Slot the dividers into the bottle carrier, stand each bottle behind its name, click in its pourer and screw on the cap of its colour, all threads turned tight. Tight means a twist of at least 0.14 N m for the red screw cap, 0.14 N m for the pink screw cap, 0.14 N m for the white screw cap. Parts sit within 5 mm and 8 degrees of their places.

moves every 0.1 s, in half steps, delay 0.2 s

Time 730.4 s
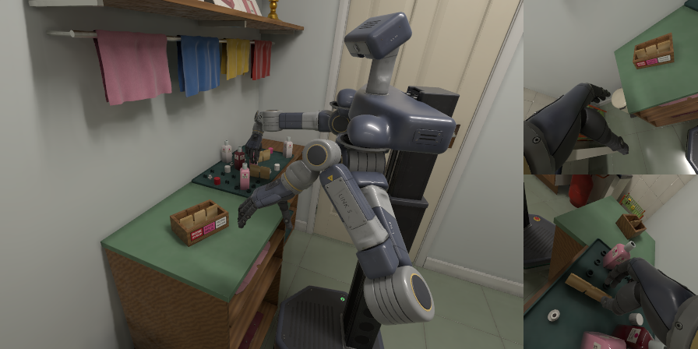C526 R499642579500600500466500406024t515527625i523566625m506566625r490540566l479539560e517574534 L508603390500600500598500481096t515512623i521394624m504394625r487393622l472396602e567601335

hold
hold
hold
R501500498
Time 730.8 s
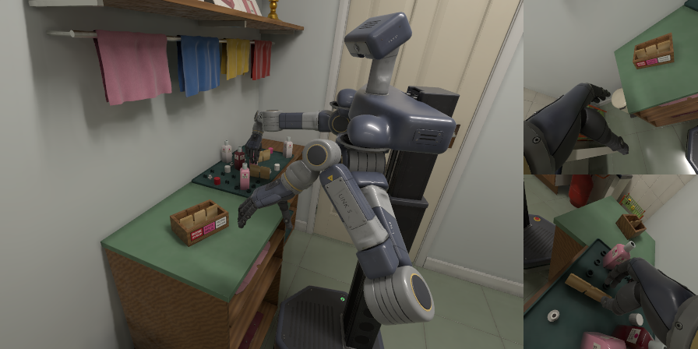C526 R499642579500600500466500406024t515527625i523566625m506566625r490540566l479539560e517574534 L508603390500600500598500481096t515512623i521394624m504394625r487393622l472396602e567601335

hold
hold
R503518500
R503538500
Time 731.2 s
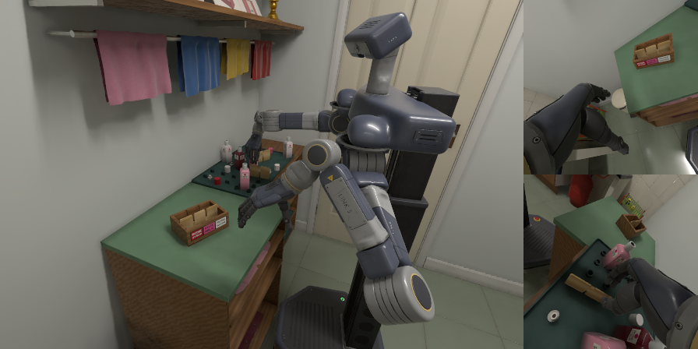C526 R499642579500600500466500406024t515527625i523566625m506566625r490540566l479539560e517575534 L508603390500600500598500481096t515512623i521394624m504394625r487393622l472396602e567601335

R502546501
R500540503
R502524501
hold
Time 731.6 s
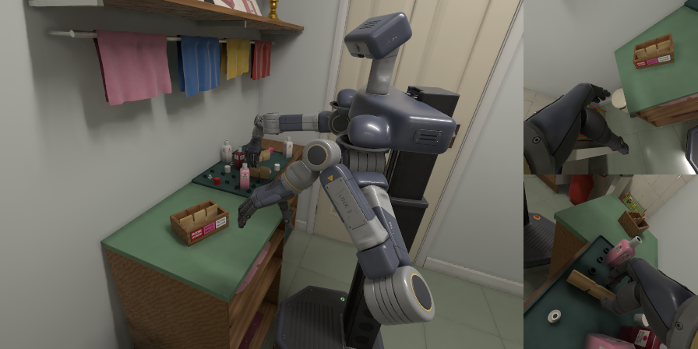C526 R499650579500600500466500406024t515527625i523566625m506566625r490540566l479539560e518580536 L508603390500600500598500481096t515512623i521394624m504394625r487393622l472396602e567601335

hold
R501498498
Rt500505500i500496500m500495500
Rt500506500
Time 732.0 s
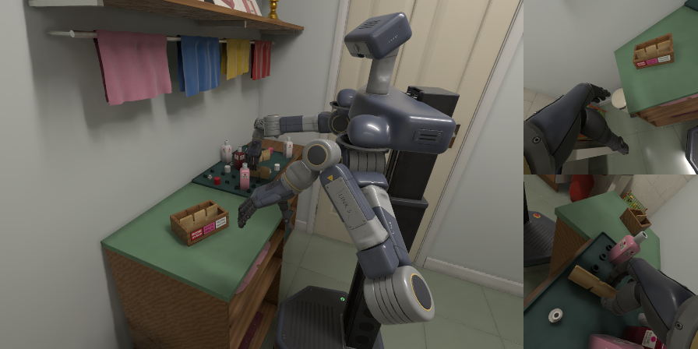C526 R499652579500600500466500406024t515527625i523566625m506566625r490540566l479539560e519580536 L508603390500600500598500481096t515512623i521394624m504394625r487393622l472396602e567601335

Rt500506500i500495500m500494500
Rt500505500i500495500m500494500
Rt500505500i500495500m500495500
Rt500505500i500495500m500494500
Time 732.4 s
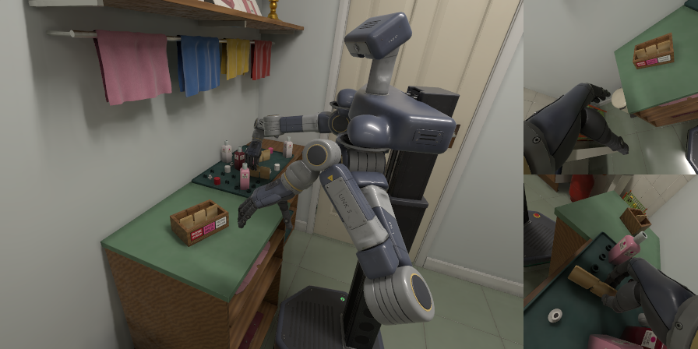C526 R499652579500600500466500406013t515533625i523561625m506560626r490540566l479539560e519580536 L508603390500600500598500481096t515512623i521394624m504394625r487393622l472396602e567601335

Rt500505500i500495500m500494500
Ri500495500m500497500
Rt500501499i500495500m500500499
Rt501514495i499495498m500493496
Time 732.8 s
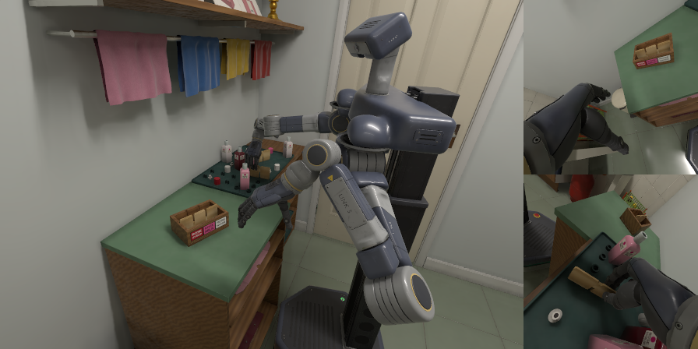C526 R499652579500600500466500406003t515537625i524556626m506555626r490540566l479539560e519580536 L508603390500600500598500481096t515512623i521394624m504394625r487393622l472396602e567601335

Rt504535484i497486493m499483491r500500497l500500498
Rt508550467i494477486m497475484
R503496500t509552462i493474484m498473481r500500497l501500497
R501476498m500474482r500500497l501501497
